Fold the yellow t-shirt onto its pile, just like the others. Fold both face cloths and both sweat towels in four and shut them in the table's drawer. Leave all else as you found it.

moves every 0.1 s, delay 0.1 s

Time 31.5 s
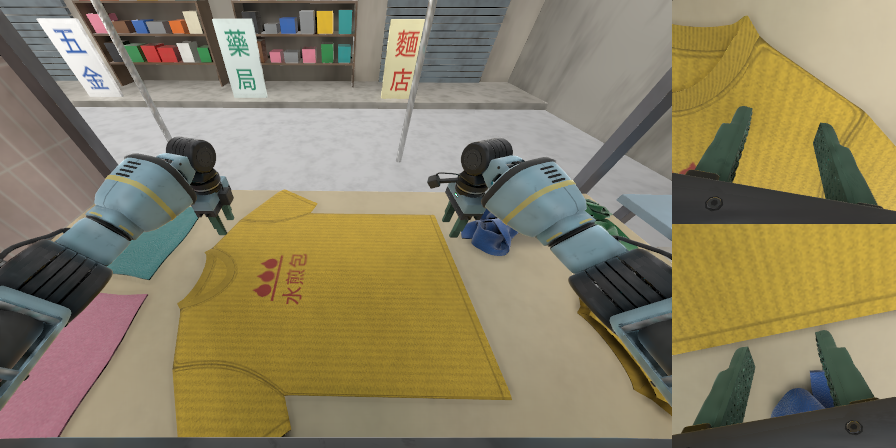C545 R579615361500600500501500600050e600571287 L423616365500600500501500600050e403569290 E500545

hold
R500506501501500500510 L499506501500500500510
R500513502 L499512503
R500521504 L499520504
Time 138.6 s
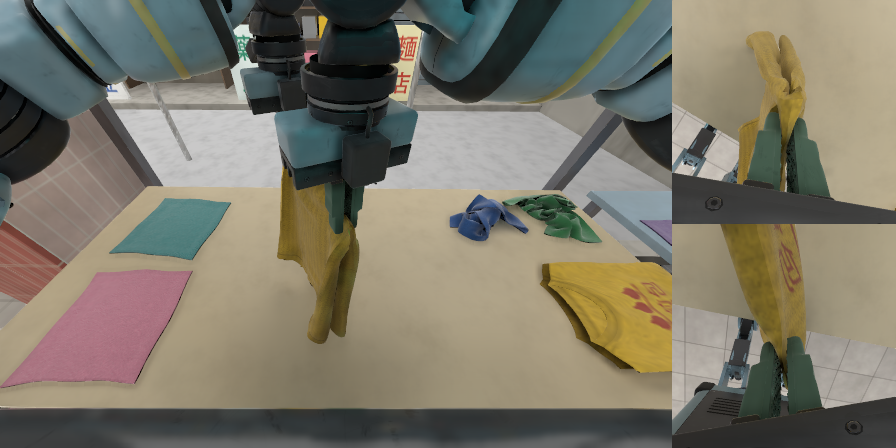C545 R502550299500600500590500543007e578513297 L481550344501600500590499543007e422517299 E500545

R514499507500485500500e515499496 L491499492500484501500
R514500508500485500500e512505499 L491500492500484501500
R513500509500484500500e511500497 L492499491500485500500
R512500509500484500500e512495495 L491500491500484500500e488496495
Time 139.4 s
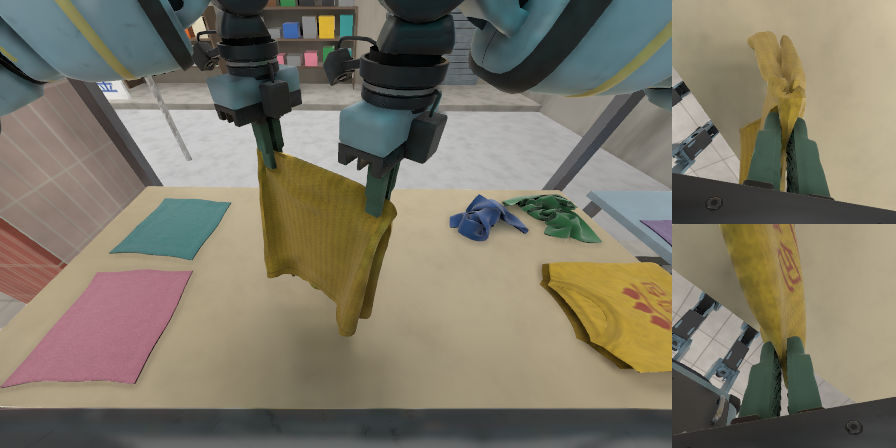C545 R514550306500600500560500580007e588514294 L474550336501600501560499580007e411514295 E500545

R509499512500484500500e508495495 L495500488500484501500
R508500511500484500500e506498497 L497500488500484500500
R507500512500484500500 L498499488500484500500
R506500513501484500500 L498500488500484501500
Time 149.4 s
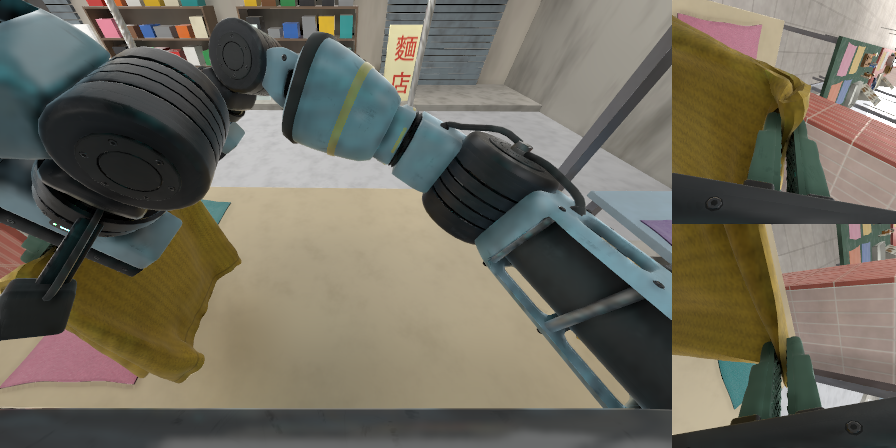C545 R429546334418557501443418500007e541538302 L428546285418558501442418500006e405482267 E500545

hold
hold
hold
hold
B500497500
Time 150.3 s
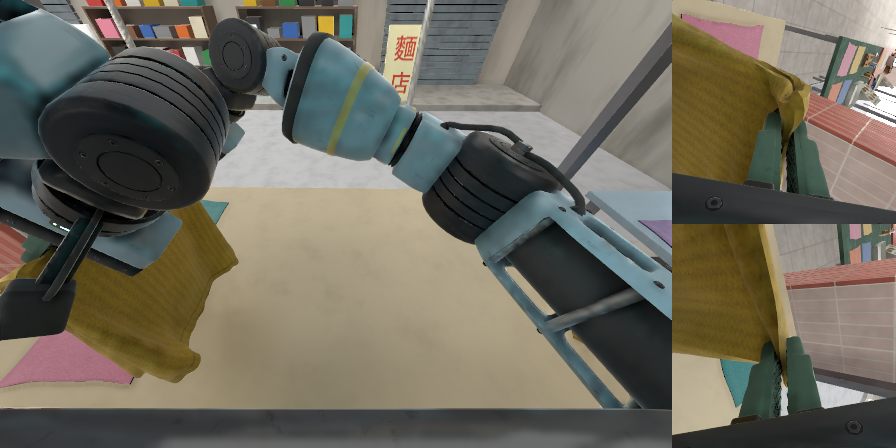C545 R429546334418557501443418500007e540538302 L428546285418558501442418500006e405482267 E500545

B500485500
B500483500
B501481500
B501479500
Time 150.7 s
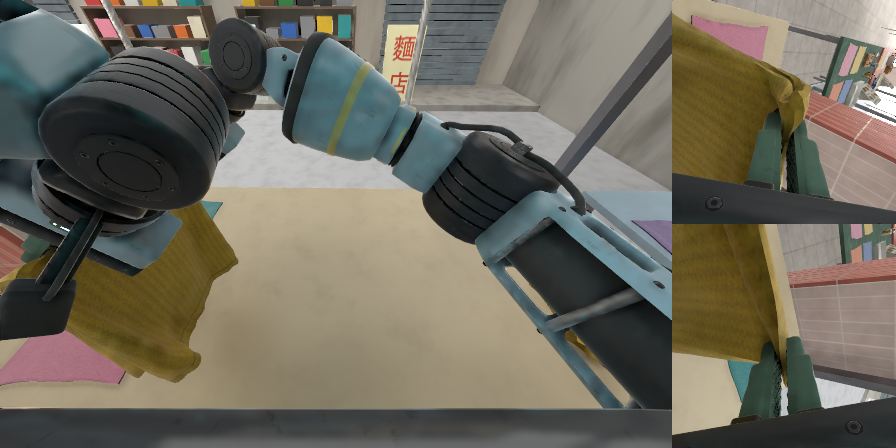C545 R429546334418557501443418500007e541538302 L428546285418558501442418500006e405482267 E500545

R501500501 B500477500
B500475499
B500473499
B500472500
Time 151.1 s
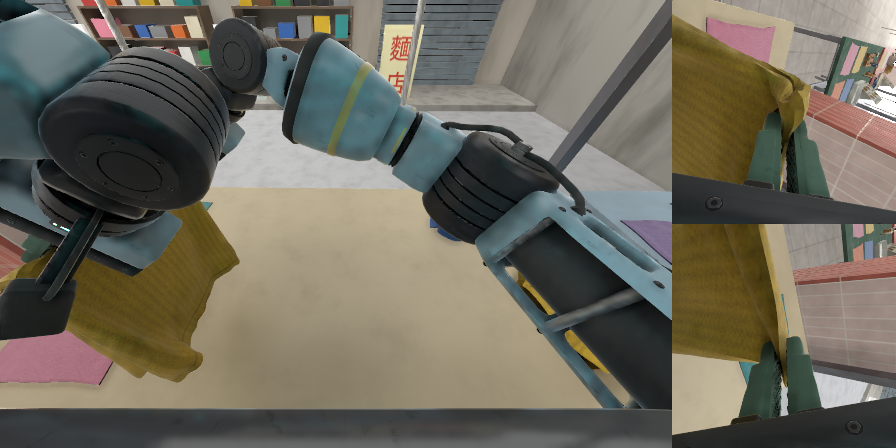C545 R429546334418557501443418500007e541538302 L428546285418558501442418500006e406482267 E500545

B501470500
B501469500
B500467500
B500466500
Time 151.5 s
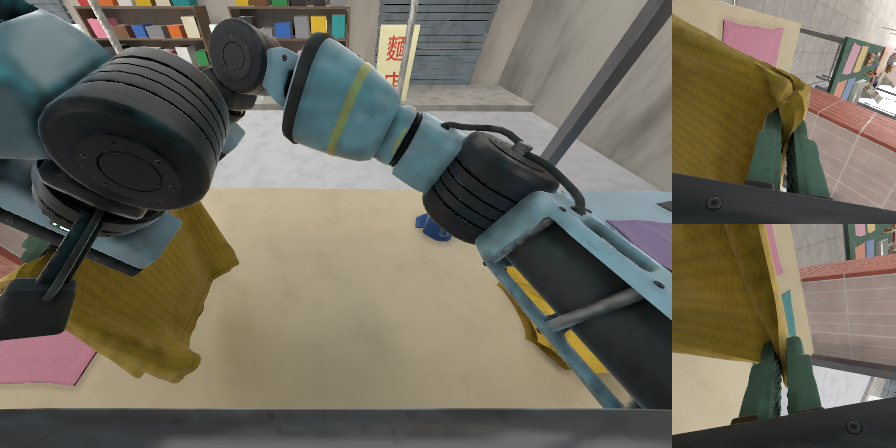C545 R429546334418557501443418500007e539538301 L428546285418558501442418500006e404482267 E500545

B500464500
B501463500
B501462499
B501462499
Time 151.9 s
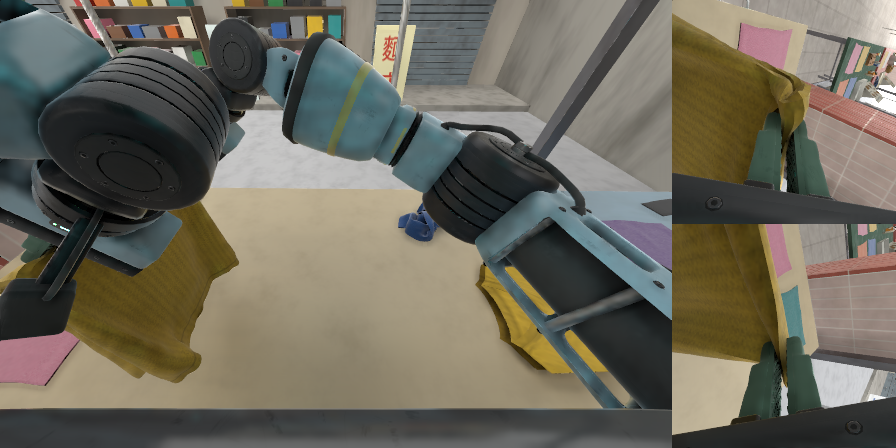C545 R429546334418557501443418500007e539538302 L428546285418558501442418500006e403482267 E500545

B500461500
L500500499 B500461500
B500460500
B501460500
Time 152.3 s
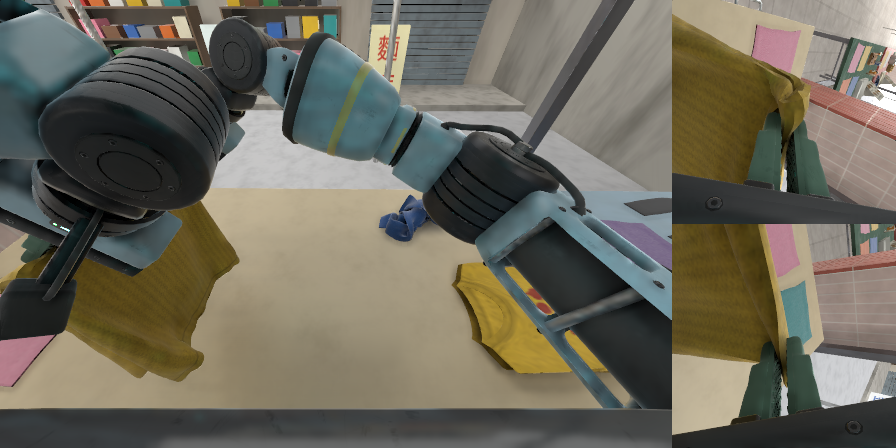C545 R429546334418557501443418500007e541538302 L428546285418558501442418500006e405482267 E500545

B501460500
B500460499
B500460499
B501460500
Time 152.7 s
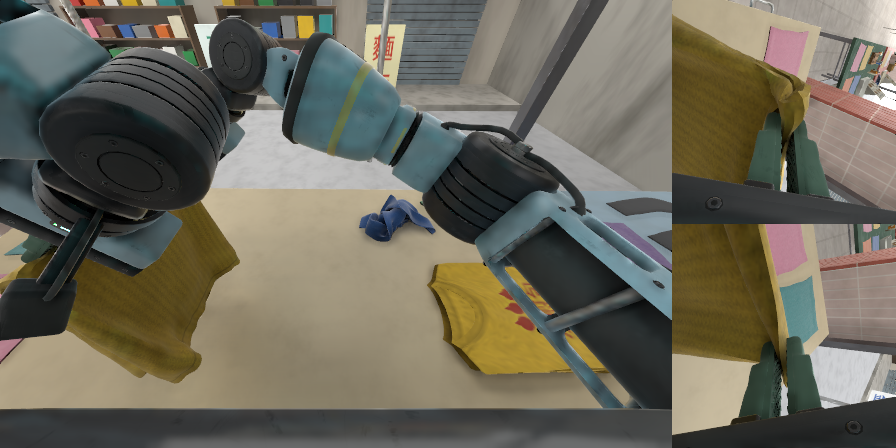C545 R429546334418557501443418500007e538538301 L428546285418558501442418500006e403482267 E500545

B501461500
B500462500
B500462500
B501463500
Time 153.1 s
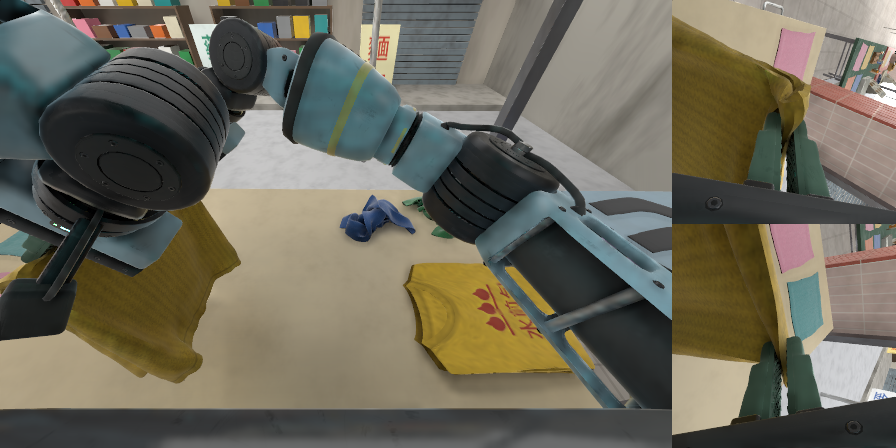C545 R429546334418557501443418500007e541538302 L428546285418558501442418500006e406482267 E500545

B501464499
B500465499
B500466500
B500468500
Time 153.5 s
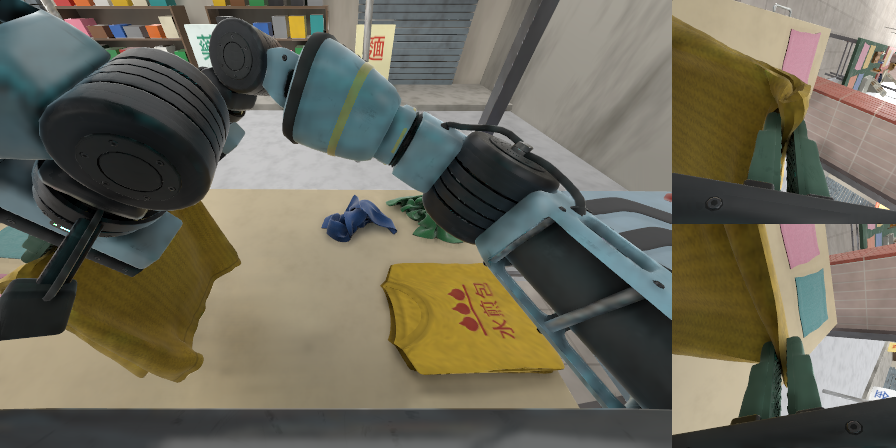C545 R429546334418557501443418500007e541538302 L428546285418558500442418500006e405482267 E500545

B501469500
B501471500
B500472500
B500474500
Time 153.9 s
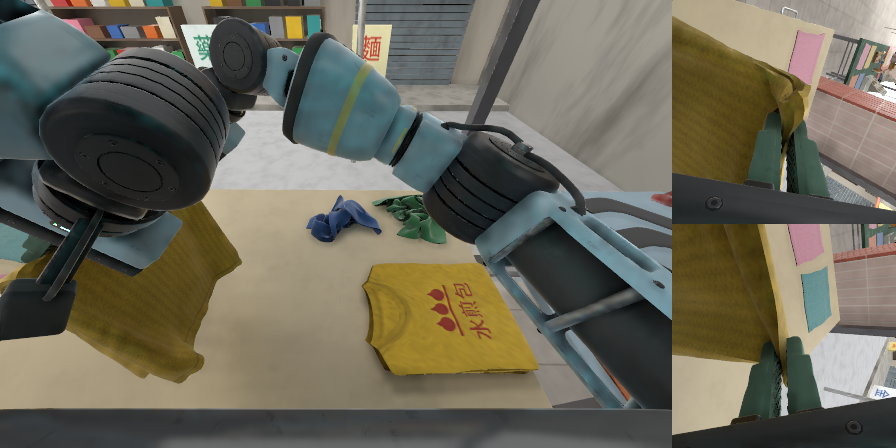C545 R429546334418557501443418500007e539538302 L428546285418558501442418500006e404482267 E500545

B500476500
B500478500
B500480499
B501482499
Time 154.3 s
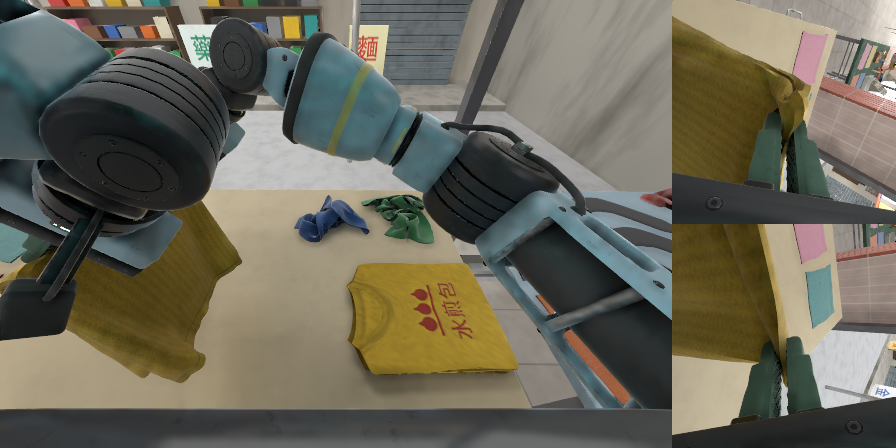C545 R429546334418557501443418500007e539538302 L428546285418558501442418500006e404482267 E500545

B501484500
B500486500
B500488500
B500491500
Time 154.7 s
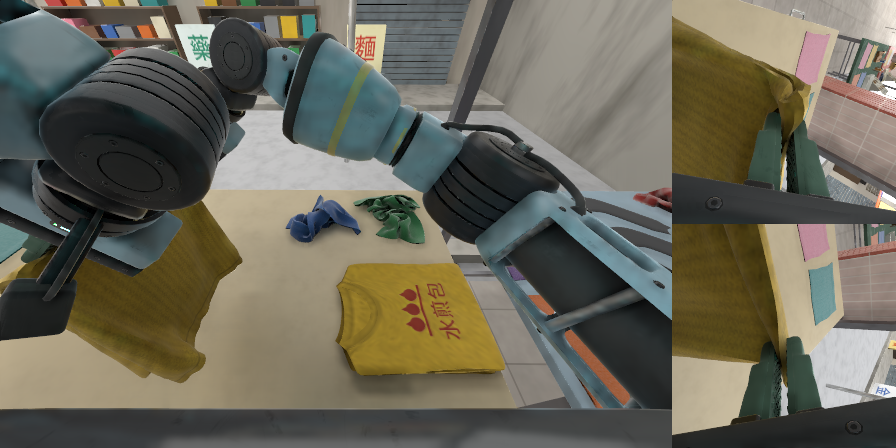C545 R429546334418557501443418500007e540538302 L428546285418558501442418500006e405482267 E500545

B500494500
B500496500
hold
B500499500
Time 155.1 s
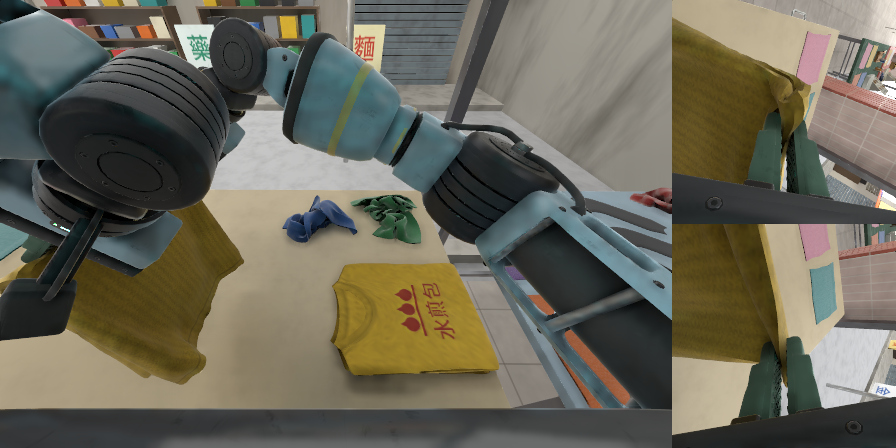C545 R429546334418557501443418500007e541538302 L428546285418558501442418500006e405482267 E500545

B500499500
B500498500
B500497500
B500496500
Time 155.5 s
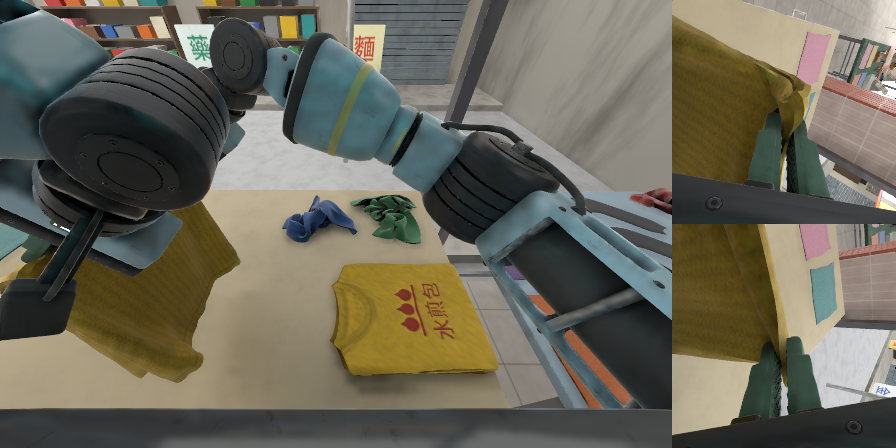C545 R429546334418557501443418500007e541538302 L428546285418558501442418500006e406482267 E500545

B500495500
B500494500
B500493500
B500493500
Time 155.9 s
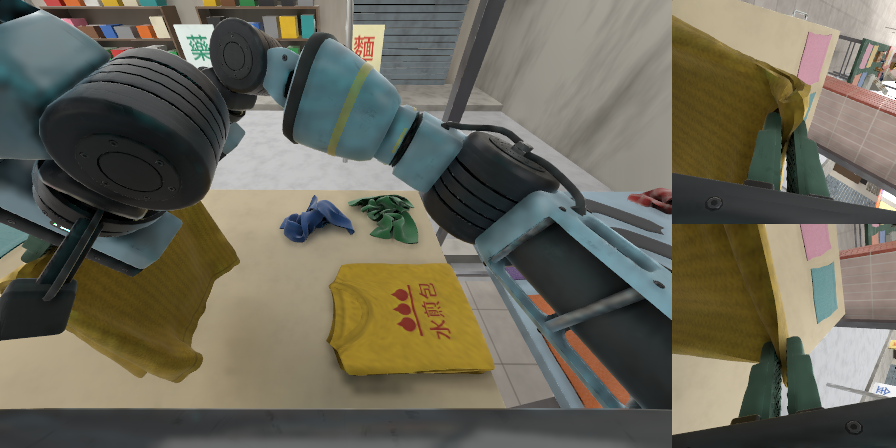C545 R429546334418557501443418500007e540538302 L428546285418558501442418500006e405482267 E500545

B500493500
B500492500
B500491500
B500490500
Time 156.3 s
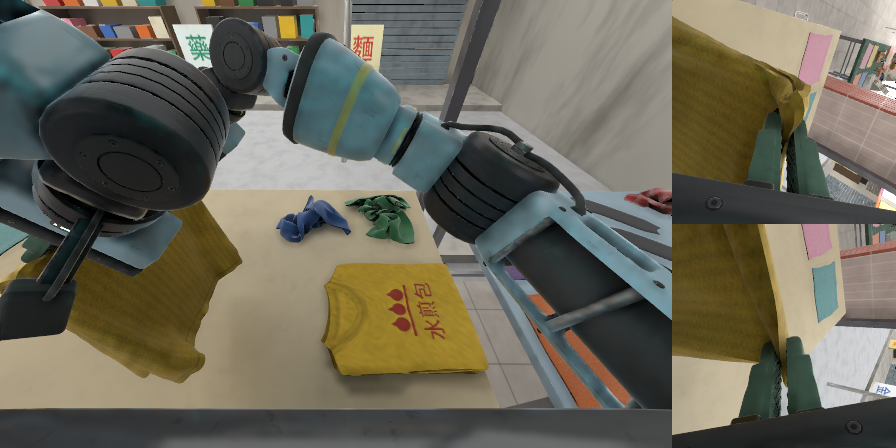C545 R429546334418557501443418500007e540538302 L428546285418558501442418500006e405482267 E500545

B500490500
B500490500
B501490500
B501489500
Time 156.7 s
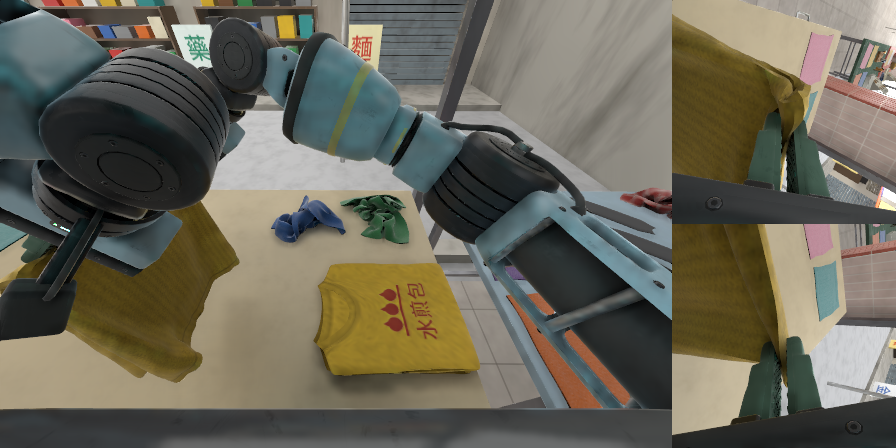C545 R429546334418557501443418500007e541538302 L428546285418558501442418500006e405482267 E500545

B500489500
B500489500
B500490500
B500490500
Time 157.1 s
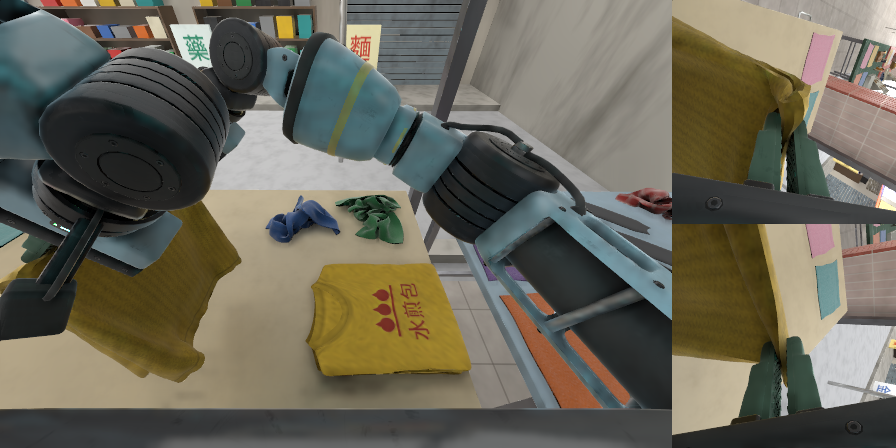C545 R429546334418557501443418500007e540538302 L428546285418558501442418500006e405483267 E500545

B500490500
B500490500
B500490499
B500491499
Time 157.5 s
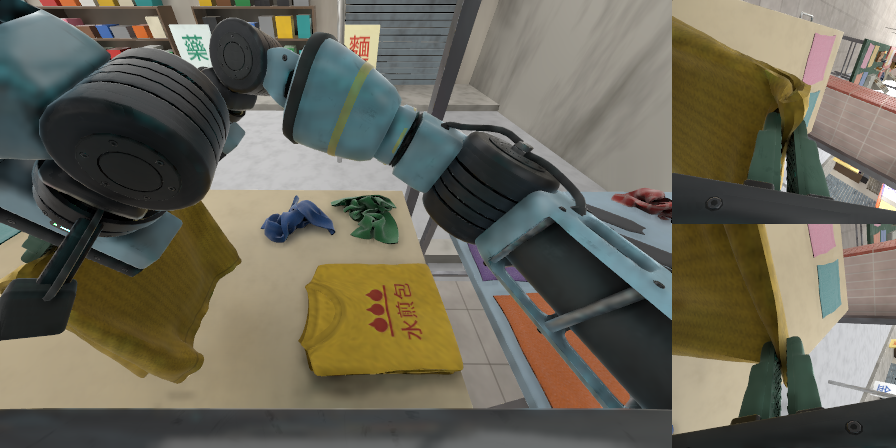C545 R429546334418557501443418500007e540538302 L428546285418558501442418500006e405482267 E500545

B500492500
B500492500
B500492500
B500493500
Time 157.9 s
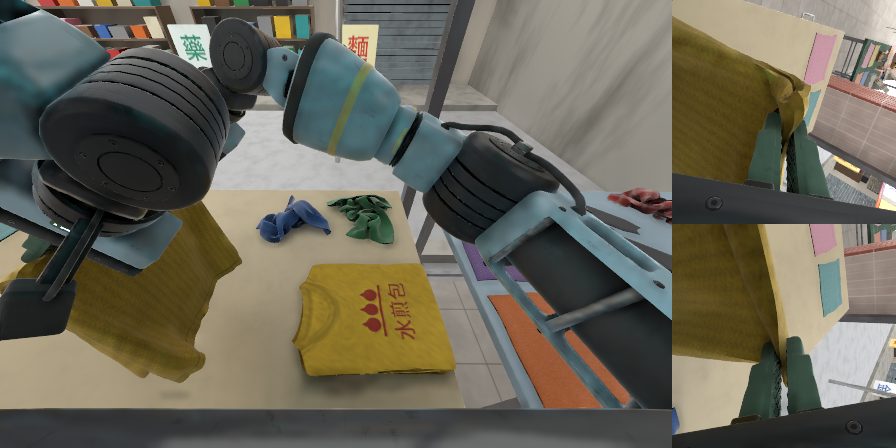C545 R429546334418557501443418500007e540538302 L428546285418558501442418500006e405482267 E500545

B500494500
B500495500
B500496500
B500497500
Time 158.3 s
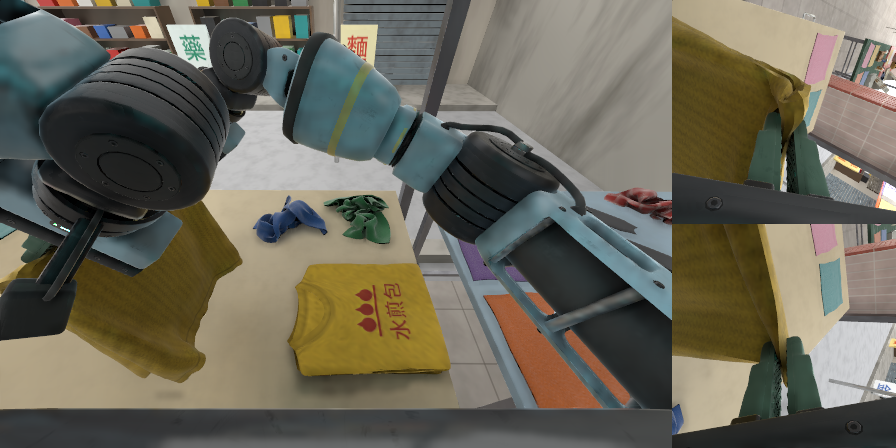C545 R429546334418557501443418500007e541538302 L428546285418558501442418500006e405482267 E500545

hold
B500499500
hold
hold
R500500500500500500500 L500500500500500500500
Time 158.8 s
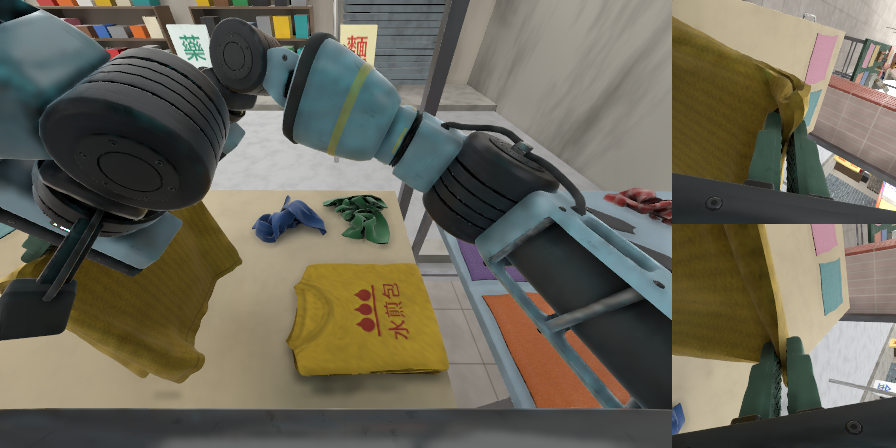C545 R429546334418557501443418500007e541538302 L428546285418558501442418500006e406482267 E500545

hold
hold
hold
hold
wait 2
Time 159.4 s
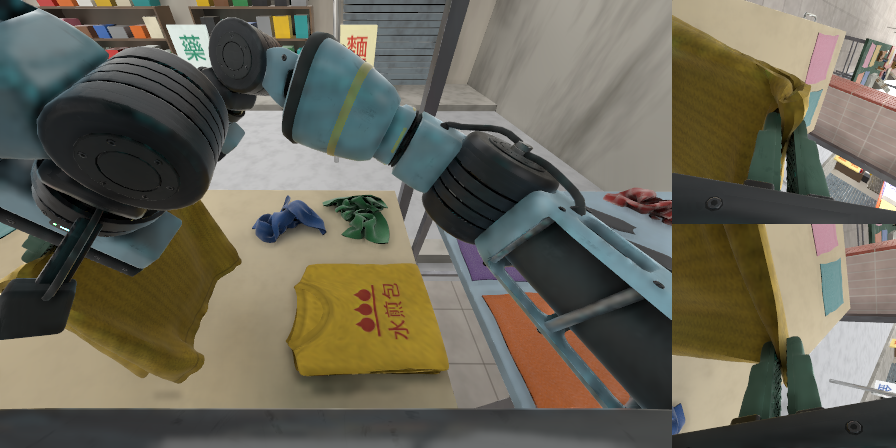C545 R429546334418558501442418500007e541538302 L428546285419558501442419500006e405483267 E500545

hold
hold
hold
R500500500500500500500 L500500500500500500500
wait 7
B497498500
B490491500
B481482501
B475477501
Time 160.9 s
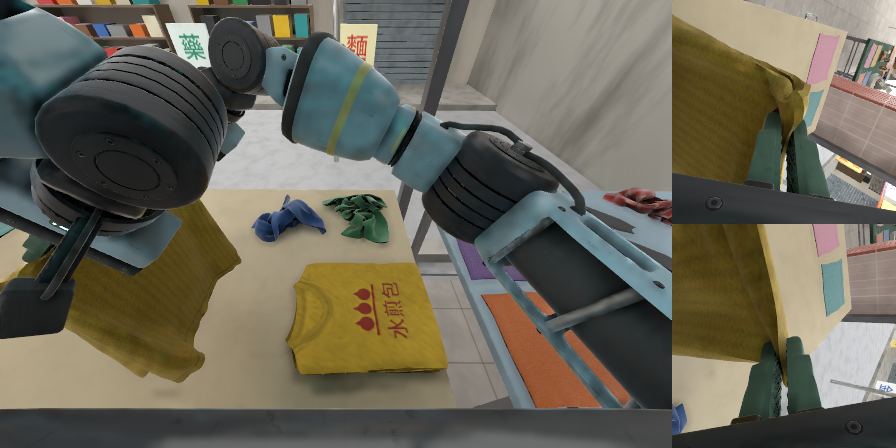C545 R429547333419558500442419501007e543538299 L428547285419559501441419500006e407482264 E500545

B475477501
B480482500
B490490500
hold
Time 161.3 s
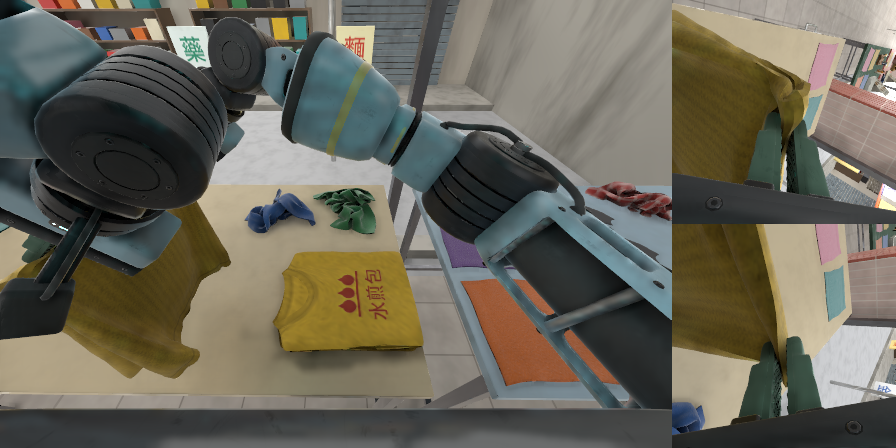C545 R429546334418558501442418500007e540538303 L428546285419558501442419499006e404483268 E500545

hold
hold
hold
hold
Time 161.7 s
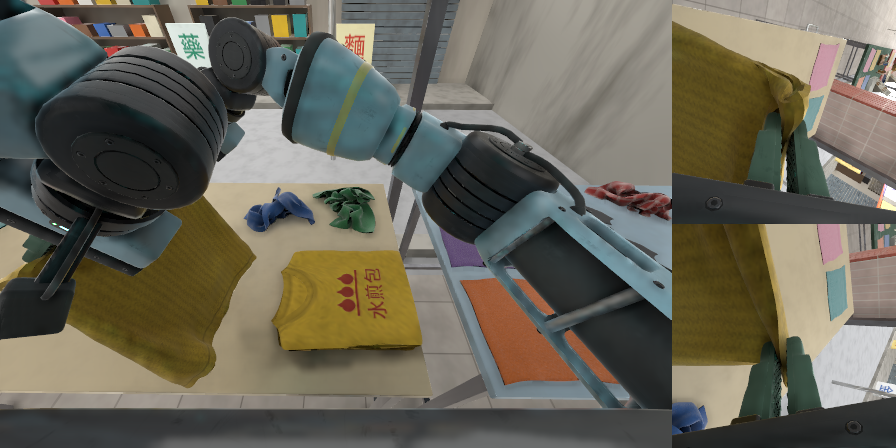C545 R429547334418558501442418501007e541538301 L428547285419559501441419500006e405483266 E500545

hold
hold
hold
hold
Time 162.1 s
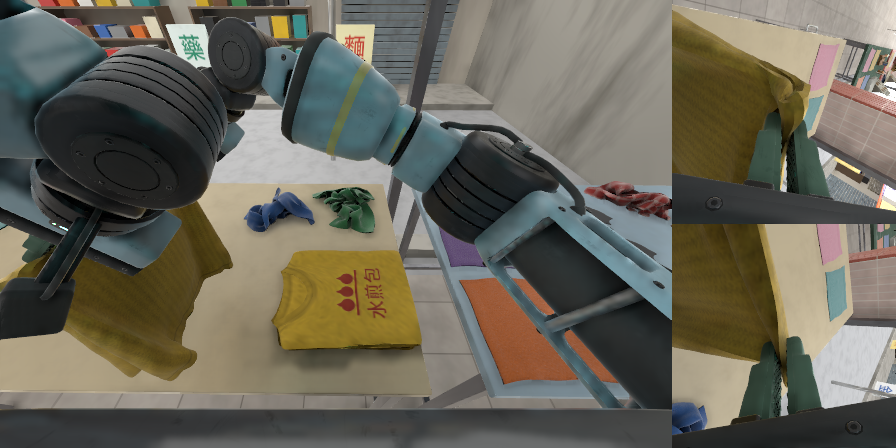C545 R429547334418558501442418500007e540538301 L428547285419558501442419500006e405483267 E500545

L500500499500500500500
R500500500500500500500 L500500500
hold
hold
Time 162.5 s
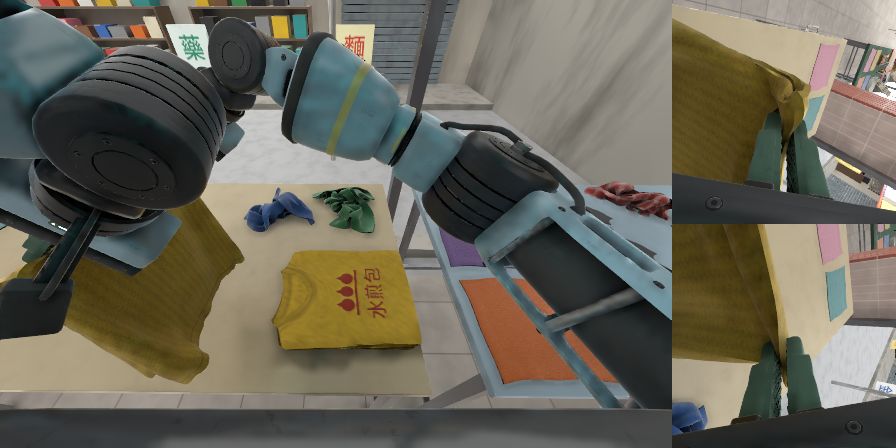C545 R429547334419558500442419500007e540538302 L428547285419559501441419500006e405483267 E500545

hold
hold
hold
hold
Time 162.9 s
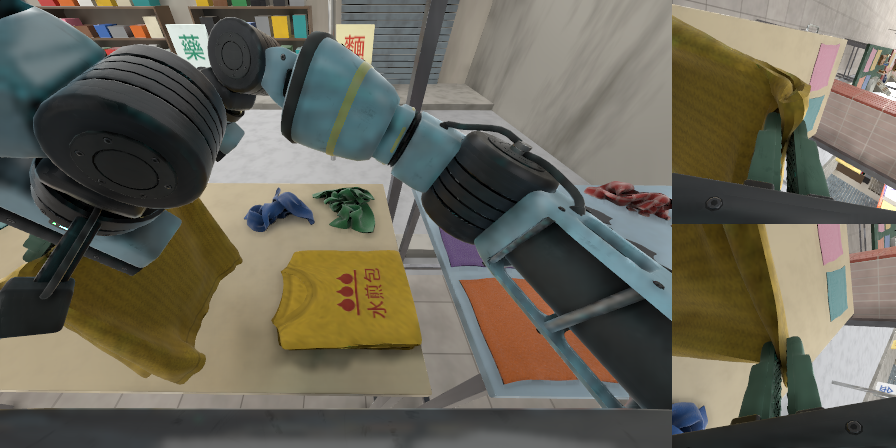C545 R429547334419558500442419500007e540538302 L428547285419559501441419500006e405483267 E500545

hold
hold
hold
hold
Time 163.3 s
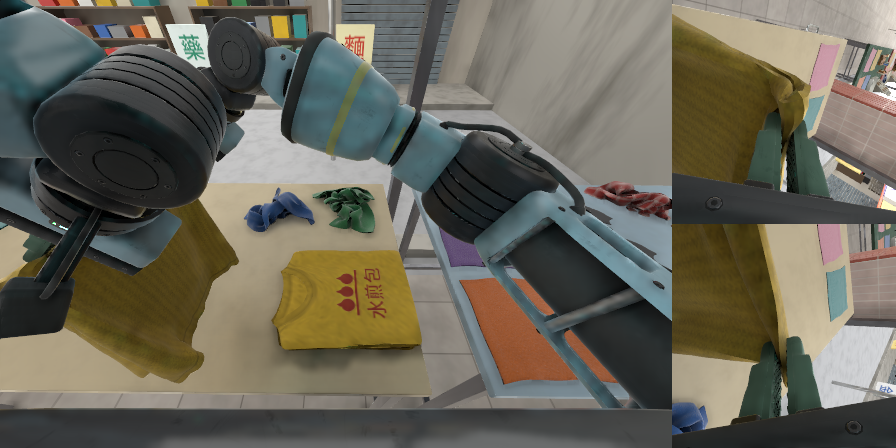C545 R429547334419558500442419500007e540538302 L428547285419559501441419500006e405483267 E500545

hold
R505500504500500500500 L505500503500500500500
R510500509500500499500 L510500508500500499500
R516501514500500498500 L516501513
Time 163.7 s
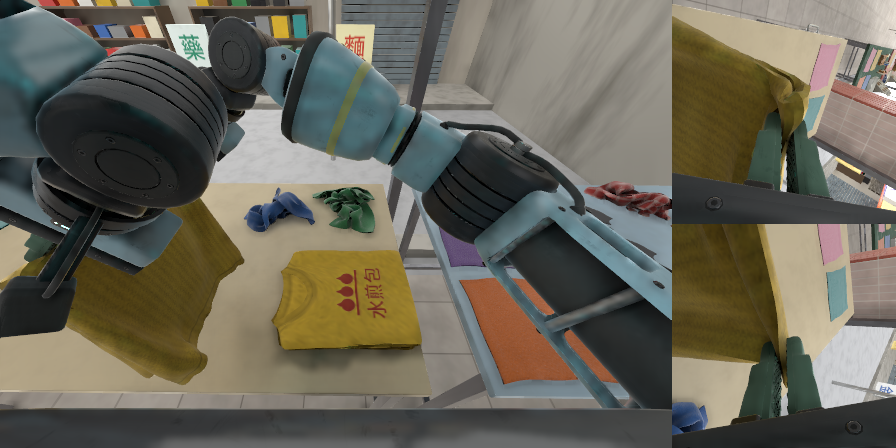C545 R429547334419558500442419500007e541538302 L429547286419559501441419500006e406483267 E500545

R520502517500500498500 L520502515500500498500
R522503517500500498500 L522503515499500498500
R522504516500500497500 L522504515499500498500
R521504515500500497500 L522505514500500498500
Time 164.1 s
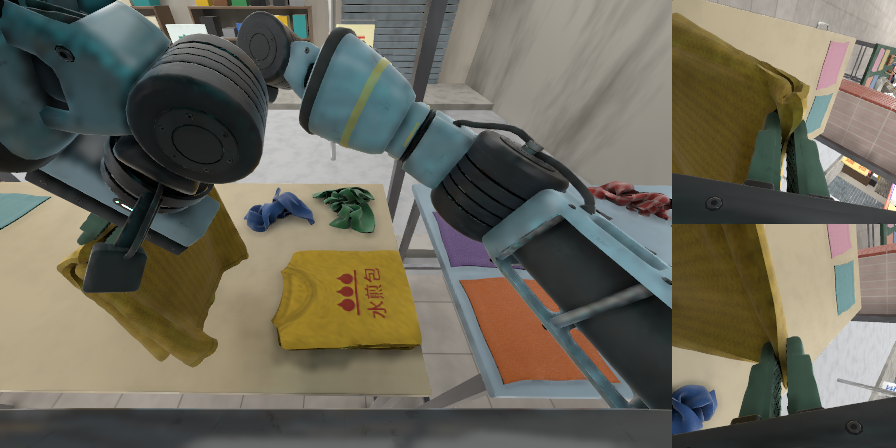C545 R437547340421561500439421500007e544538302 L437547292421561501439421500006e412483272 E500545

R521505514500500497500 L522505512500500497500
R522508512500501497500 L522508511500500497500
R523510512500501497500 L522510511500500497500
R523513512500500496500e515502501 L523513510500500496500
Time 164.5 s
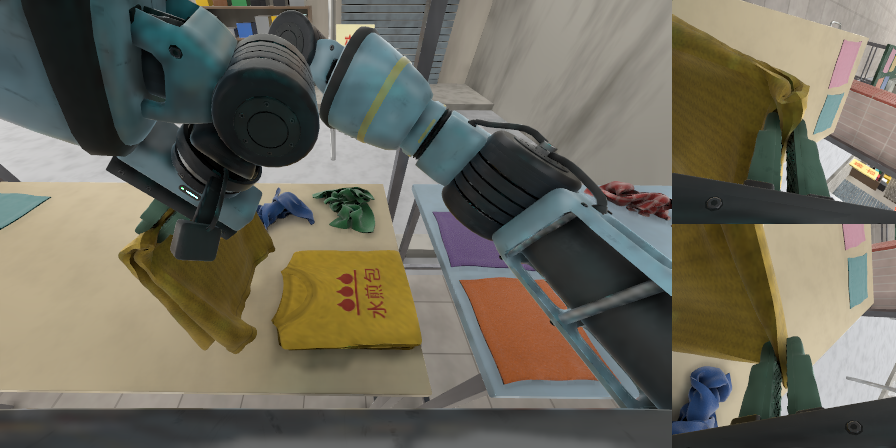C545 R447550346424565500435424500007e549539303 L446550298424565501435424500006e420485278 E500545

R522515510500500496500e515502502 L523515509500500496500
R522516506500500496500e516505502 L522516506500500496500
R522516503500500496500e517506502 L522516502500500496500
R522516501501500495500 L522516500500500495500
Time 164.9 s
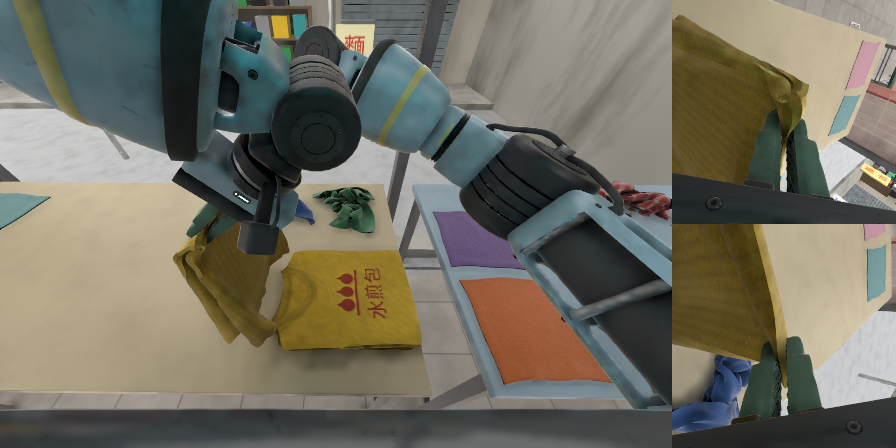C545 R458557350428569500431428501007e557541304 L457557302428569501431428500006e430489283 E500545

R521519500500500494500 L521518499499500494500
R520518500500500494500 L521519499500500494500
R521519500500500494500 L521520499500500494500e515508507
R521520500500500494500 L521519499500500494500e513507506
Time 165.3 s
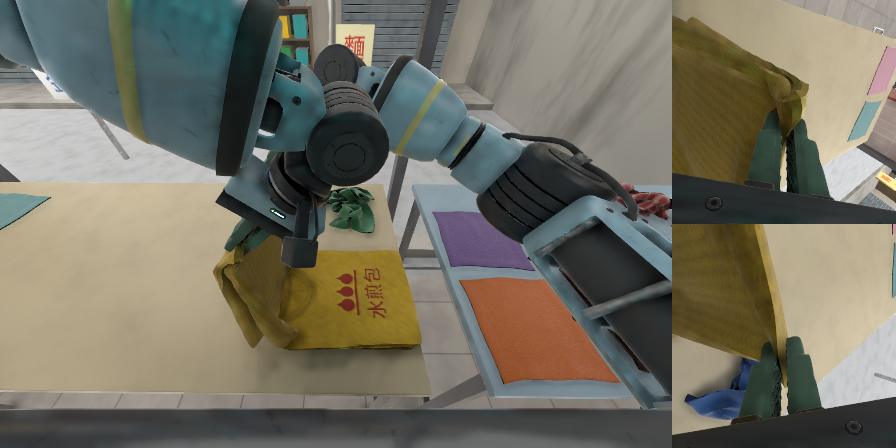C545 R466564351433574500426433500007e562543305 L465564302433574501426433501006e433493287 E500545

R521520500500500494500 L521519499500499494500e511509507
R520519500500500494500 L521519499500499494500e512511508
R520520500500500494500 L520520499499500494500e511510507
R521519500500500494500 L520519499500500494500e511509506
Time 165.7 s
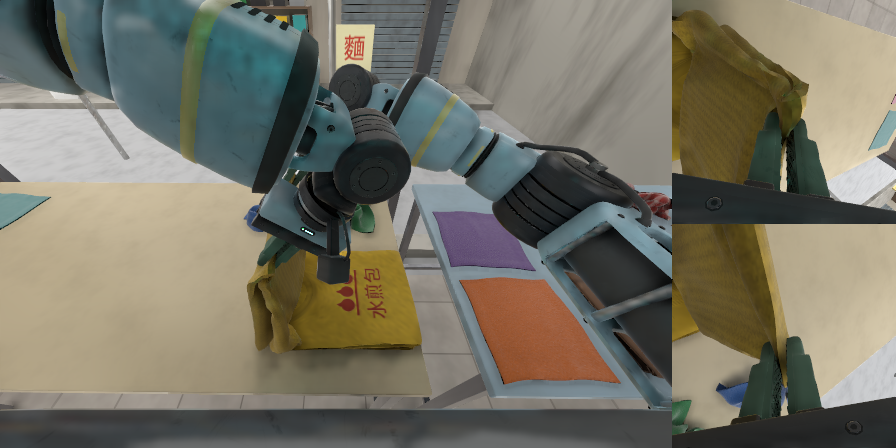C545 R476573350441580500420441501007e570546305 L476573302440580501420440500006e441497290 E500545

R521520500500500494500 L521520499500500494500
R521519500500500494500 L521519499500500494500
R520520500500500494500 L521519499500500494500
R520519500501500494500 L521519499500500494500
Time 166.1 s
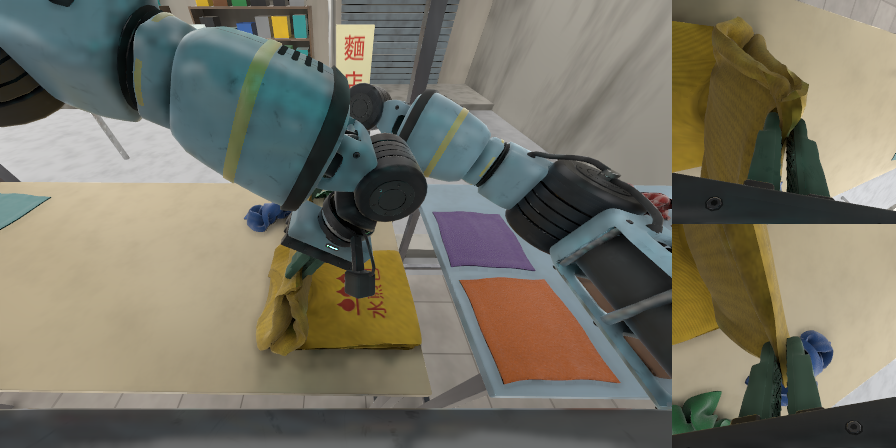C545 R485582350448585500415448501007e575549304 L485582302447585501415447501006e446502293 E500545

R520518500500500495500 L520519498499500494500
R516515500500500496500e510501498 L516516499499500495500
R512512500500500496500 L512511500500500496500
R506506500 L506506499
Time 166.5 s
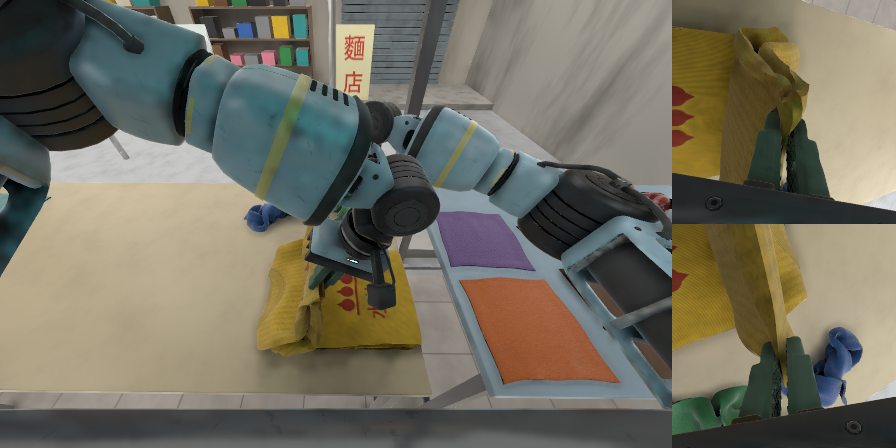C545 R492588350453588500412453500007e579550303 L492588302452588500412452501006e449507295 E500545

hold
L500500499
hold
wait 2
R504501500501500498500 L505501499500499498500
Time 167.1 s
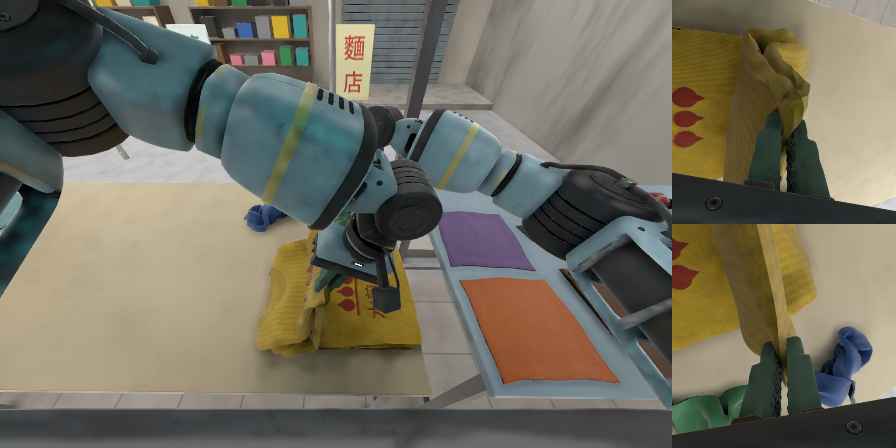C545 R494590350455589500411455500007e580550303 L493590302454589501411454501006e450507295 E500545

R510503500501500497500 L511503499500499496500
R517505501500501496500 L518506499500500495500
R522508501500501494500 L523508499499500494500
R524509500500500493500 L524509498499500493500e511507501
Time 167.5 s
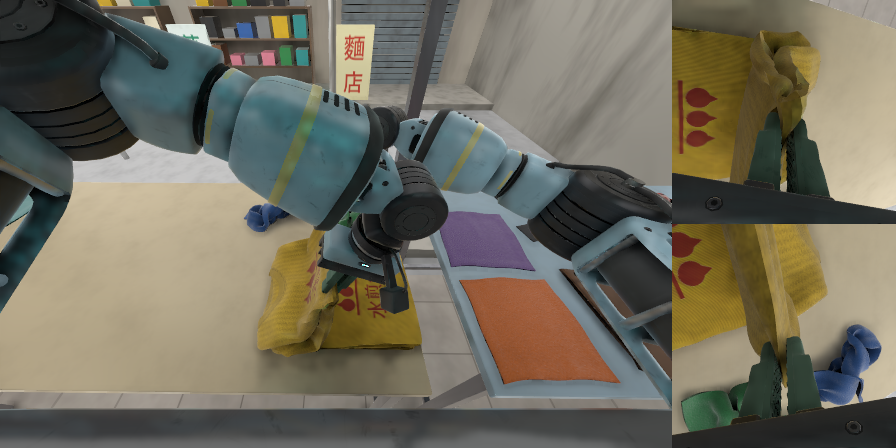C545 R498591350458591500409458501007e582550303 L498591302458591501409458500006e452509296 E500545

R524510500500500493500 L524510499500500493500
R522510500501500494500 L523511499500500493500
R522512500501500494500 L523512498500500493500
R521512501500500493500e508497498 L522512499500499493500
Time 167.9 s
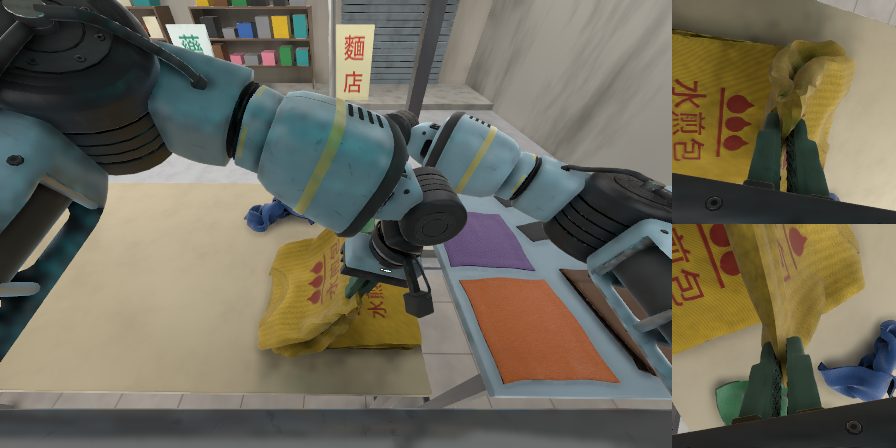C545 R508596350467594500406467501007e587550301 L508596302467594500406467501006e456513296 E500545

R521512501500500493500 L522512498499499493500
R520513500500500493500 L521513499499500493500
R520514500500500494500 L520514499500500493500e510508500
R520515501501500494500 L520515499500500493500e510511501
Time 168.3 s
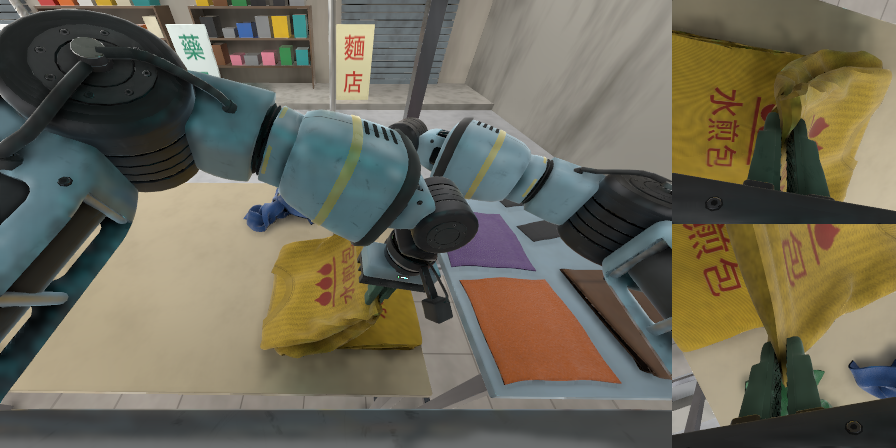C545 R517601350476597500403476501007e590550300 L517601301476597500403476500006e460518297 E500545

R519516501501500494500 L520515499500500494500e505518504
R518519500500500494500 L519518498500500494500e504524506
R518517501500500494500 L518518499500500493500e504522505
R517518500500500494500 L518519499500500493500e505518503
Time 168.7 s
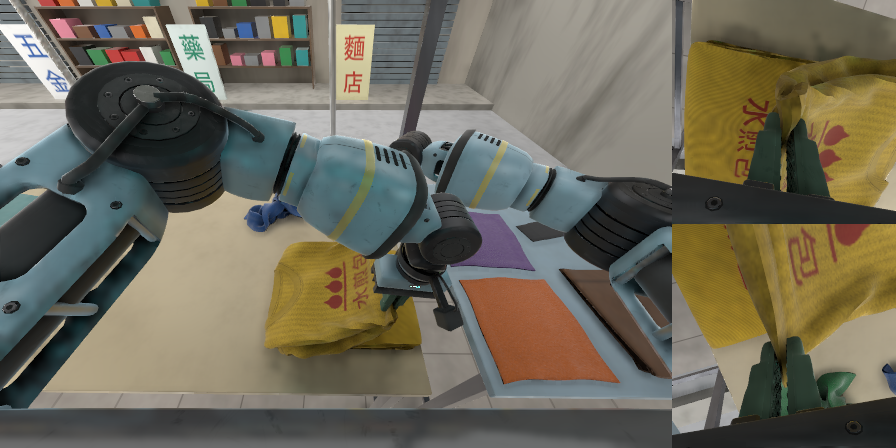C545 R527609350485599500401485501007e594552299 L527609301485599500401485501006e464527299 E500545

R516518500501500494500 L517518498500500494500
R516519500501500494500 L516518498500500494500e504520502
R515519501501500495500 L515519499499499495500e502525503
R514520501500500496500 L514520500499499495500e504524502
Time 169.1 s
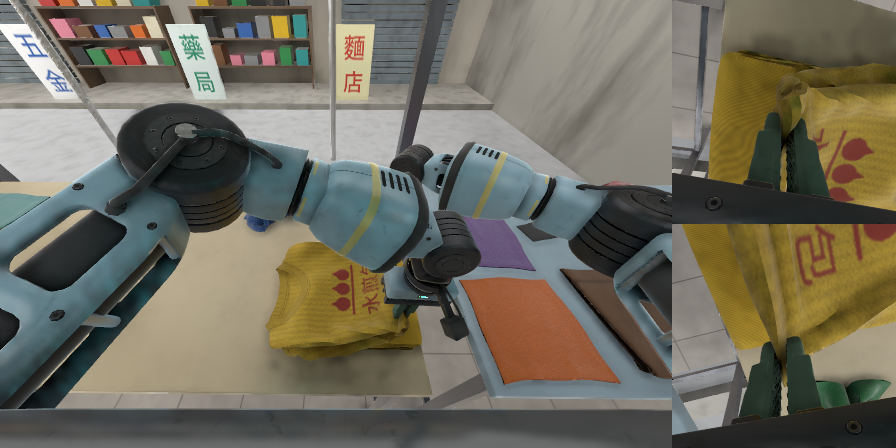C545 R533616350492600500400492501007e595554298 L533616301492600500400492501006e466533300 E500545

R514521501500500495500 L514521499500500495500e503525501
R513519501501500495500 L514520499500500495500e502526500
R511520500501500496500 L513520498500500495500e503524500
R510519500500500497500 L510517499500500496500e502519500
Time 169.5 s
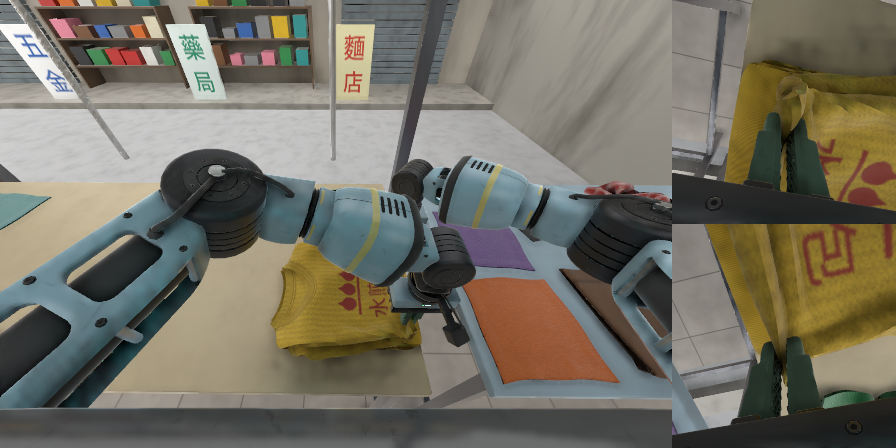C545 R539625350498600500400498501007e595557298 L539625302498600500400498500006e467544300 E500545

R507512501500500498500 L507512499500500497500e501515499
R503505501 L504506499
hold
hold
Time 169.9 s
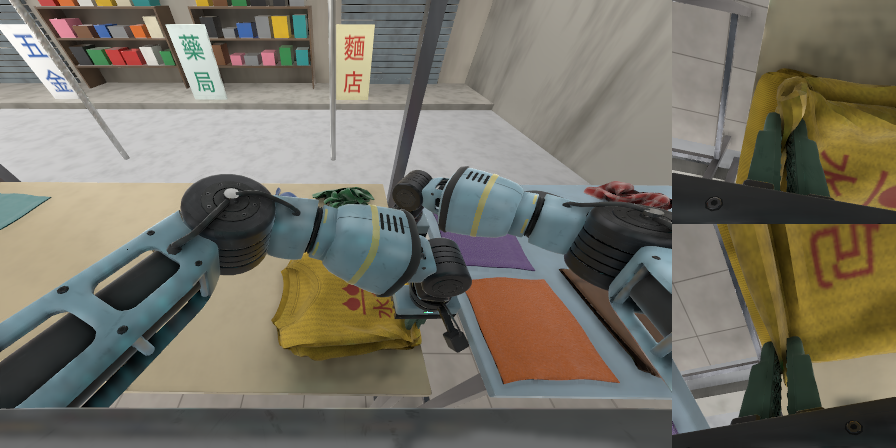C545 R542630350501600500400501501007e596559297 L542630301502600500400502500006e468550299 E500545

hold
R500500501
hold
L500501499
R500503501 L500504500
R499507502 L499507500500501501500
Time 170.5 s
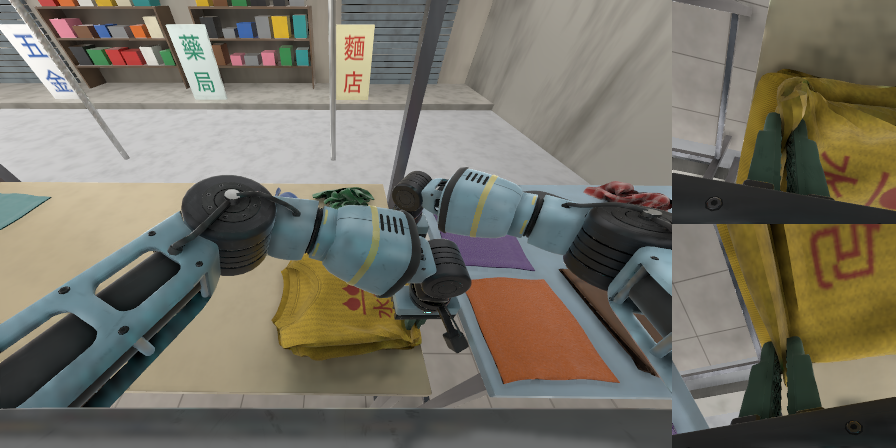C545 R542631350501600500400501501007e596559297 L542631301502600500400502500006e468550300 E500545

R498509503 L498509501
R498509503 L498509501
L498506500499500500500
R498503501501500501500 L499503499
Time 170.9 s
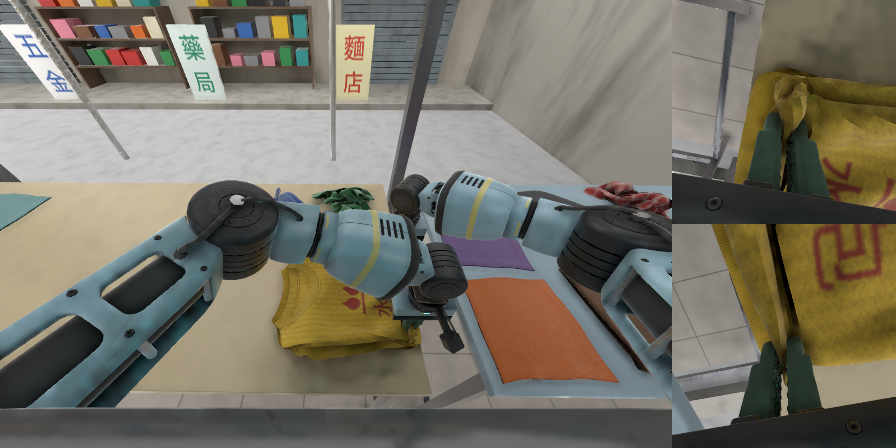C545 R542634351502600500400502501007e594561298 L541634302501600501400501501006e469552299 E500545

hold
hold
R500500500500500500500 L500500500500500500500
hold
